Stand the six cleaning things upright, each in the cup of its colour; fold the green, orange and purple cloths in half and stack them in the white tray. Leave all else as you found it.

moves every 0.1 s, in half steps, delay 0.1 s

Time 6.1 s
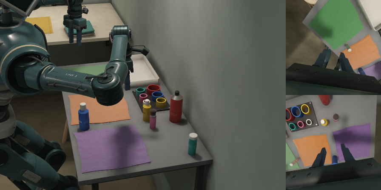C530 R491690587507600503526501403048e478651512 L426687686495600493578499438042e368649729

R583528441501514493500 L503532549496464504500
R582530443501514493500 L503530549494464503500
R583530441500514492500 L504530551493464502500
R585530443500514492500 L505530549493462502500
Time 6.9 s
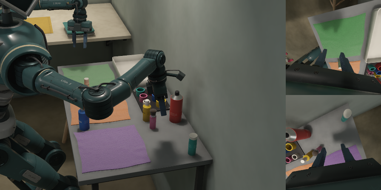C530 R527702563518598501506500400048e472656502 L428700707497598481599500487042e356655730

R583528444500512492500 L505530549494464500500
R581526447500512492500 L507528548493466499500
R574526451500512494500 L504528545494468497500
R554518463500510494500 L504520534496476499500
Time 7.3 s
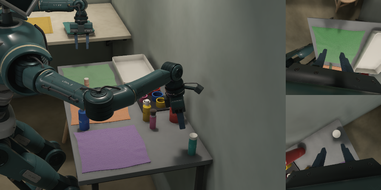C530 R545708551523597499496500400048e473658503 L430706717503597476599500513042e353656729

R535512478 L502512521497484500500
R517504491500502497500 L502506510500492500500
R507502498
hold
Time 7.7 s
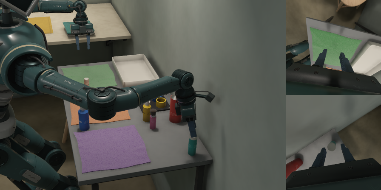C530 R553711545525597498492500400048e475659506 L430709722507597475597500526042e352657729

hold
R499508507
R500518511
R500534511
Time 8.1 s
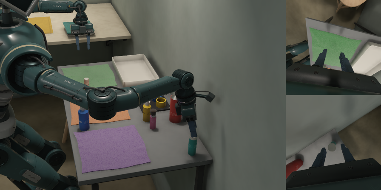C530 R553712545526597498491500400048e475660506 L430709722507597475597500526042e352657729

R502546507
R501544501
R500530500
R500514500
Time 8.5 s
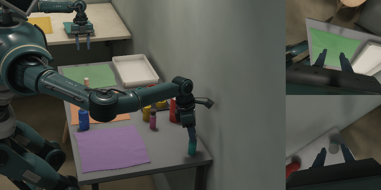C530 R554720547526597498491500400048e475662508 L430709722507597475597500526042e352657729

hold
hold
R500500500500500500471
hold
